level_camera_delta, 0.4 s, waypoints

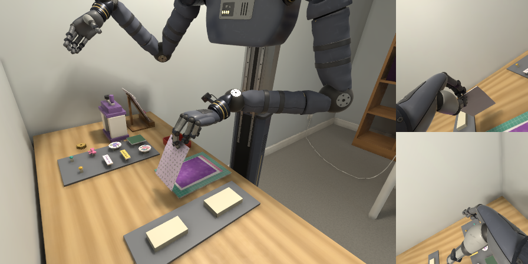R -384 50 783, 32 47 -82, -91 39 -13, 96, tips 15 -12 123, 21 106 124, 4 106 125, -13 107 122, -28 104 102. L -47 311 540, -46 82 -35, 65 57 50, 0, tips 15 -42 123, 24 -54 124, 6 -54 124, -10 -42 56, -22 -41 51. Base. Camera 477, 1 45 89, 100 -2 0

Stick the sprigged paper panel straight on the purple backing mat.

R500500500 L522531569500499500500t500492497i499505498m500504498r500500500l501500500 B500500500
